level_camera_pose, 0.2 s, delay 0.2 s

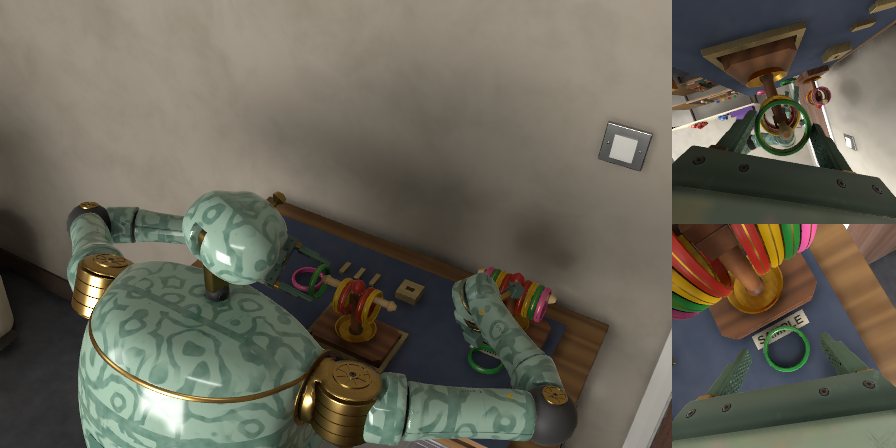R 354 1169 1125, 30 91 29, 69 0 -72, 95. L -6 1100 1232, 90 31 -31, 43 -50 75, 75. Base. Camera 2085, 2 61 79, 100 -3 0
R589792531530591529569500428095 L498775558590531469543450575075 B500500500

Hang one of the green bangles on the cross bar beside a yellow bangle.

R589792531530591529569501428095 L508777553590531468544450575071
